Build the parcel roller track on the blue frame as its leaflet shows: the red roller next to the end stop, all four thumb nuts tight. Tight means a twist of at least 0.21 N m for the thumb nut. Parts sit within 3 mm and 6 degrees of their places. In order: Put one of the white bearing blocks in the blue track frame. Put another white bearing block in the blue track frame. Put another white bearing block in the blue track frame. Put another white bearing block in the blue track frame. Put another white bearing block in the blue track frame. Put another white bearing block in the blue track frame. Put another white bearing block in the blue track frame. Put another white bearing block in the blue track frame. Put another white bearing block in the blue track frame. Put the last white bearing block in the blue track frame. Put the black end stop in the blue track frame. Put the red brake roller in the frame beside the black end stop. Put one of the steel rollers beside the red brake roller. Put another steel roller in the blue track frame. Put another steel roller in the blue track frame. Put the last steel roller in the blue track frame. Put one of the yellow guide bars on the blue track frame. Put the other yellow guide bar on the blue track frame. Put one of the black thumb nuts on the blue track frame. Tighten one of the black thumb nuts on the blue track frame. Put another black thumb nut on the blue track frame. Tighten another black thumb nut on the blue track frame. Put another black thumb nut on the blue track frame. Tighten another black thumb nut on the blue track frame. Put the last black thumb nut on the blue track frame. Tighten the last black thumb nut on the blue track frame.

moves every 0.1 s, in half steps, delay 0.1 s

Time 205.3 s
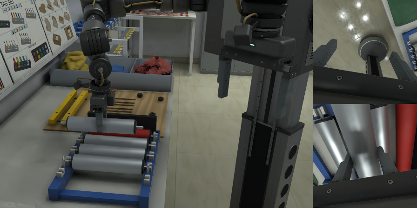C523 R457637521501600500508500600049e447544575 L543562402500600500432500573110e603480416

R518496384e530500385
R518498386
R517496391
R515496409
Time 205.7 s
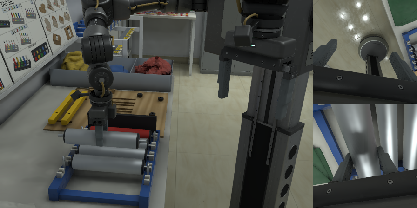C523 R461637498500600500509500600049e453543552 L543562402500600500432500573110e603480416

R513496434
R508496458500500500500
R503496481
R499496494
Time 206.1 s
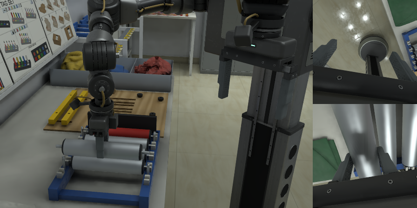C523 R463637483500600500509500600049e459544539 L543562402500600500432500573110e603480416

R500496500
hold
hold
hold
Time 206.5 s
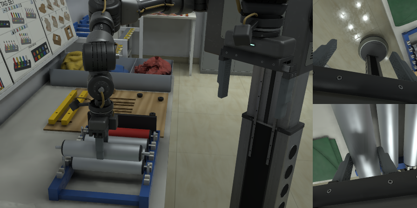C523 R463637482500600500509500600049e460544538 L543562402500600500432500573110e603480416

R502520502
R502546502
R500570502
R500574500
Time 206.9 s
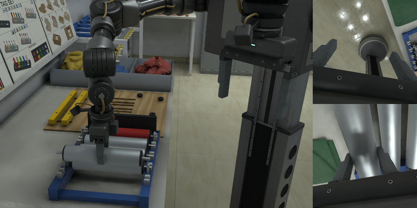C523 R463644482500600500509500600049e461547537 L543562402500600500432500573110e603480416

R500562500
R502544500
R500524500
R502516502
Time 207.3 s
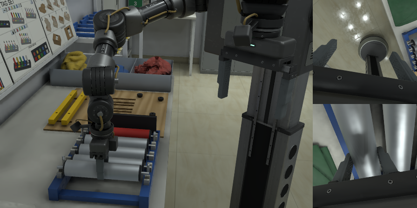C523 R463656482500600500509500600049e464555535 L543562402500600500432500573110e603480416

R502510500
R502512502
R500516502
R500518502
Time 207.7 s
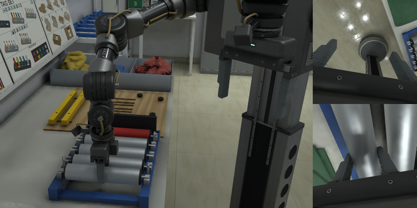C523 R463659482500600500509500600049e465558535 L543562402500600500432500573110e603480416

R502512500
hold
hold
hold
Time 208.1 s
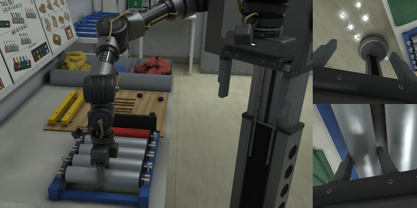C523 R463661482500600500509500600049e466560534 L543562402500600500432500573110e603480416

R500504500500500500510
R500504500500500500509
hold
hold
R500496500
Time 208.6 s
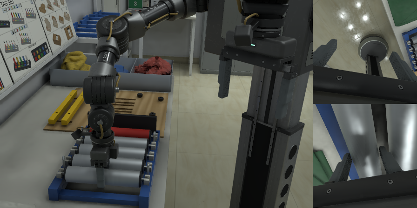C523 R463661482500600500509500600058e466560534 L543562402500600500432500573110e603480416

R500472500
R500444502
R497418507e470440518
R492408517500498500500
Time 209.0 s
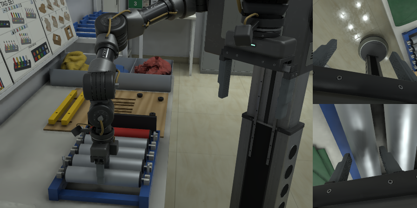C523 R463656482500600500509500600058e464557535 L543562402500600500432500573110e603480416

R484422541500488500500
R477448564500476500500
R464474590502468500500
R456488603502464500500
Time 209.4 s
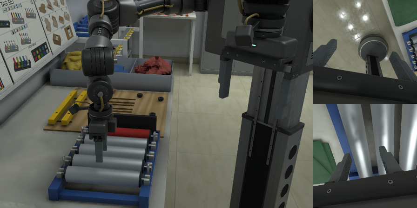C523 R461642489500600500501500600058e457546544 L543562402500600500432500573110e603480416

R455500611502462498500
R456500613500460498500
R456500613500460500500
R456500615500462500500e480480602
